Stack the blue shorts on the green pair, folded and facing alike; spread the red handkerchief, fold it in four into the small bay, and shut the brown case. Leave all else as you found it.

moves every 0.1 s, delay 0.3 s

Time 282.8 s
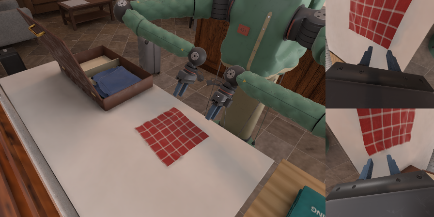C542 R520656453464589472436455438040e448580549 L556656411462588470563548561039e655598331

hold
hold
L500499500
hold
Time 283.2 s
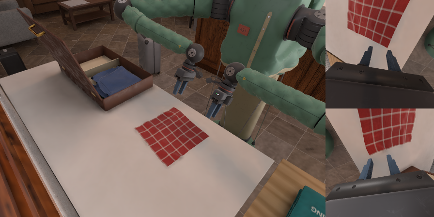C542 R520655452466590472435456438040e448580550 L556656411463588470563547561039e655598331

hold
hold
R487497489503501497503 L485498488502501496503
R473496478505501493505 L469496474505501493505
R465495472505502492500e500488504 L462495468506501491500
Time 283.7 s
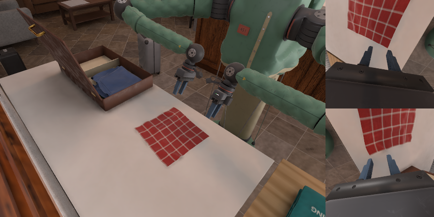C542 R520655452466590472435456438040e448580550 L555656411463588470563547561039e655598331

R466497473505502492500e500490499 L464496469506502492500
R469496474505502493500e499493496 L466496471506502493500
R471497476505502493500e500498492 L469497473506502493500
R472497477505501493500e500498490 L469498475505502493500
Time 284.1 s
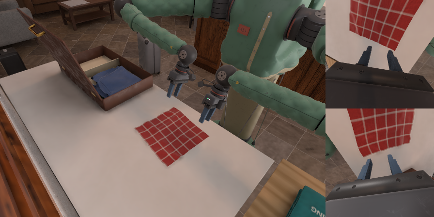C542 R509655443473594479431466437045e448576551 L543655401472593477569536563044e652593331

R473499478504501494500e500499488 L471499476505502493500
R473502478504502494500 L471502477505501494500
R474507479504502494500 L473507477504501494500
R474512478504501494500 L473513477504502494500
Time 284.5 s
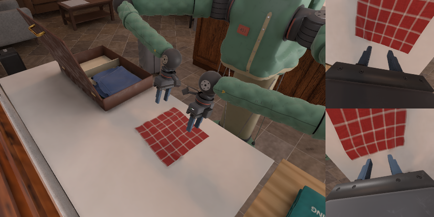C542 R497654433483598487426479436045e448574549 L530655389481597486574523563044e646590331

R474517478504501495500 L473517477504502494500e473506507
R476522480504502495500 L475521480504501494500
R479523483503502496500 L479522482504501495500
R484522487502501497500e502512481 L484523486503501496500
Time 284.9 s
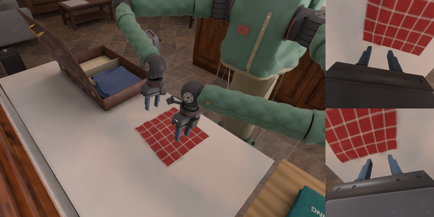C542 R485658424492599493424489436045e448577542 L518659379491599493577512563044e637592333

R488520491502500498500 L488520489502500498500
R492517493501500498500 L493517494501500499500
R496516496 L496516496
R498515498500500500500 L497515498500500499500
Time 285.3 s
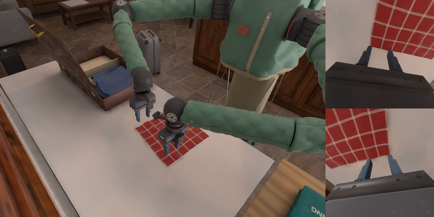C542 R477669417498600498422497438045e449581536 L509669372498600499578503562044e630596336

R498515499501500500500 L498515498
R498514498 L499513499e491508505
R499511498 L500511499e493507504
R501509499 L500508500e493507504
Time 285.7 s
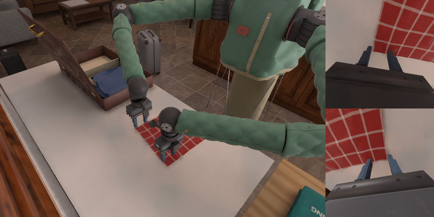C542 R474676415499600499422499438045e449585534 L507676370500600500578501562044e627600337

R502508501 L501508500501500500500e493508504
R501505501 L501505500
R501503500 L501503500
R501501500
